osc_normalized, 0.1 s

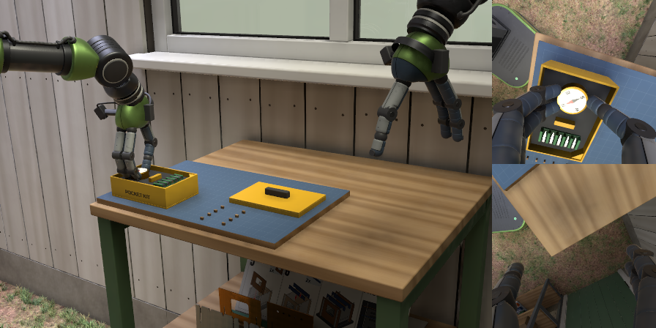R 644 -187 989, 0 0 -100, 100 0 0, 126, tips 0 -75 146, 12 74 147, -12 74 147. L 379 302 861, -1 -2 -100, 80 61 -2, 31, tips 0 24 145, 12 -24 146, -12 -24 146. Base. Camera 9 -823 1237, 46 84 -31, 87 -49 -4

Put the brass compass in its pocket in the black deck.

[0.000, 0.000, 0.000, 0.000, 0.000, 0.000, -1.00, 0.000, 0.000, 0.000, 0.000, 0.000, 0.000, 0.000, 0.000, 0.000, 0.000, 0.000, 0.000, 0.000, 0.000, 0.000, 0.74, 0.000, 0.036, 0.014, 0.000, -0.028, 0.011, 0.000, -0.034, 0.010, 0.000, 0.000, 0.000]
